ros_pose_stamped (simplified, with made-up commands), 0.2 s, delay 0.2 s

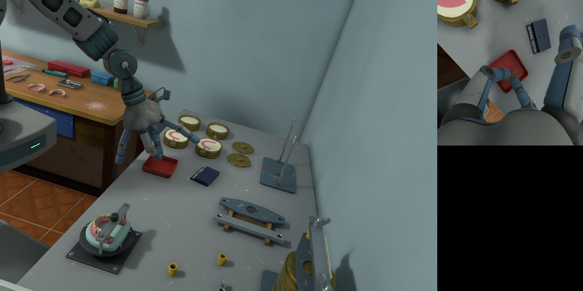R 462 244 52, 42 20 -89, 43 -90 0, 5, tips 0 -12 158, 115 0 145, 0 12 158, -114 0 146. Camera 826 -433 504, -25 86 -45, 90 38 22
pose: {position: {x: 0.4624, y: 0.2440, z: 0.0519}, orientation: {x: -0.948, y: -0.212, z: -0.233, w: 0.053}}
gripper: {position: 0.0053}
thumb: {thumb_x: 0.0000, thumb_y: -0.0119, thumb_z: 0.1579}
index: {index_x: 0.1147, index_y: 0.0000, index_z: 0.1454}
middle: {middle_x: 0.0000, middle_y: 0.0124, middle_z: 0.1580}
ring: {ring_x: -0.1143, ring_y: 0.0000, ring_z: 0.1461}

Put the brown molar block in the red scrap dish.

pose: {position: {x: 0.4623, y: 0.2440, z: 0.0492}, orientation: {x: -0.947, y: -0.212, z: -0.234, w: 0.055}}
gripper: {position: 0.0004}
thumb: {thumb_x: 0.0000, thumb_y: -0.0079, thumb_z: 0.1559}
index: {index_x: 0.1132, index_y: 0.0000, index_z: 0.1466}
middle: {middle_x: 0.0000, middle_y: 0.0063, middle_z: 0.1549}
ring: {ring_x: -0.1142, ring_y: 0.0000, ring_z: 0.1461}
